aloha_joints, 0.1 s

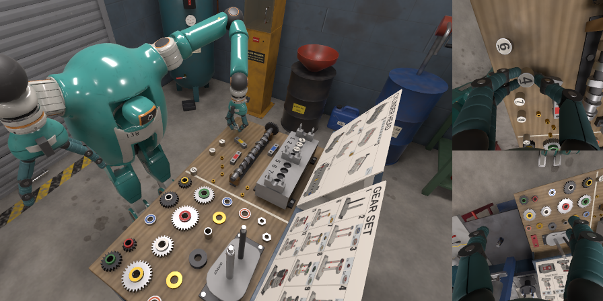R joints 125 85 -84 96 -62 107 131, 417 -319 1205, 0 0 -100, 0 100 0, 126, tips 0 -75 146, 12 74 147, -12 74 147. L joints 104 101 -117 131 -94 59 50, 309 371 882, 0 0 -100, 100 4 0, 20, tips 0 18 145, 12 -18 146, -12 -19 147. Torso joints 472. Base. Camera 901 -341 1629, -49 53 -70, 73 69 1
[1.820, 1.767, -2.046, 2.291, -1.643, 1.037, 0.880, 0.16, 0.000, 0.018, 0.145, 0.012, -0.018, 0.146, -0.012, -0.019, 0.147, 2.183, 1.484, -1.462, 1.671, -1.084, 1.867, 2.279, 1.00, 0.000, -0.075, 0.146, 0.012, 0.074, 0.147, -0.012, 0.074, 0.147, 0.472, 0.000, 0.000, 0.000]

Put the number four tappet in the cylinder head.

[1.897, 1.656, -2.042, 2.113, -1.489, 1.067, 0.779, 0.04, 0.000, 0.010, 0.142, 0.012, -0.013, 0.145, -0.012, -0.010, 0.144, 2.186, 1.486, -1.460, 1.673, -1.083, 1.868, 2.280, 1.00, 0.000, -0.075, 0.146, 0.012, 0.074, 0.147, -0.012, 0.074, 0.147, 0.471, 0.000, 0.000, 0.000]
